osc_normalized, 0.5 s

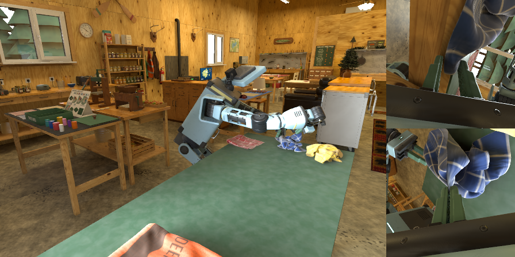R 610 -234 926, -31 63 -71, 31 -64 -71, 2. L 517 5 797, -34 -85 -40, -15 -37 92, 26. Base. Camera 348 -1737 1374, -26 92 -29, 96 27 -2

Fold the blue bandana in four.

[0.000, 0.000, 0.000, 0.000, 0.000, 0.000, 0.91, -0.002, 0.002, 0.050, 0.000, 0.000, 0.000, 0.79, 0.000, 0.000, 0.000]
